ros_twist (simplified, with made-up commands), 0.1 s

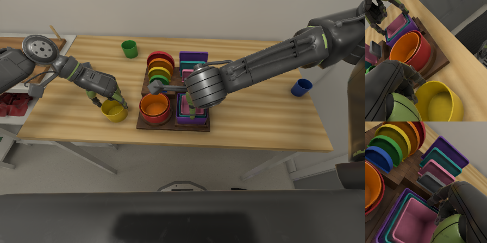R 393 -37 84, 1 0 -100, 100 -6 0, 57, tips 15 -2 125, 15 96 125, 6 43 74, -10 40 66, -21 39 60. L 407 238 57, 0 -1 -100, 9 100 -1, 51, tips 15 -1 124, 15 -92 125, 6 -44 75, -10 -40 66, -21 -39 60. Base. Head -1 61. Camera 88 1 508, 49 -1 -87, -1 -100 0

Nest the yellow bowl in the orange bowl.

right_twist: {linear: {x: 0.000, y: 0.000, z: 0.000}, angular: {x: 0.00, y: 0.00, z: 0.00}}
right_gripper: {position: 0.057}
right_thumb: {thumb_x: 0.000, thumb_y: 0.000, thumb_z: 0.000}
right_index: {index_x: 0.000, index_y: 0.000, index_z: 0.000}
right_middle: {middle_x: 0.000, middle_y: 0.000, middle_z: 0.000}
right_ring: {ring_x: 0.000, ring_y: 0.000, ring_z: 0.000}
right_little: {little_x: 0.000, little_y: 0.000, little_z: 0.000}
left_twist: {linear: {x: 0.000, y: 0.000, z: 0.000}, angular: {x: 0.00, y: 0.00, z: 0.00}}
left_gripper: {position: 0.036}
left_thumb: {thumb_x: 0.000, thumb_y: -0.064, thumb_z: 0.000}
left_index: {index_x: 0.005, index_y: 0.061, index_z: 0.001}
left_middle: {middle_x: 0.000, middle_y: 0.000, middle_z: -0.010}
left_ring: {ring_x: 0.000, ring_y: 0.000, ring_z: -0.010}
left_little: {little_x: 0.005, little_y: 0.000, little_z: -0.011}
cmd_vel: {linear: {x: 0.000, y: 0.000}, angular: {z: 0.00}}
head: {pan: 0.00, tilt: 0.00}
